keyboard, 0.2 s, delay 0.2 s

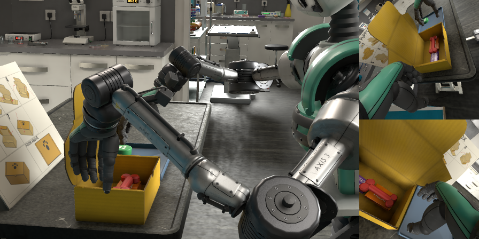R -91 373 1260, -1 100 -1, -99 -1 11, 70, tips 15 4 125, 21 89 126, 4 89 126, -12 90 121, -27 88 109. L -134 350 920, 0 100 -1, 36 -1 -93, 41, tips 15 -19 125, 21 -75 125, 4 -75 126, -12 -76 121, -28 -78 109. Base. Camera 484, 0 25 97, 100 -2 0

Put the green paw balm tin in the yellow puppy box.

R> a15 f3 w40
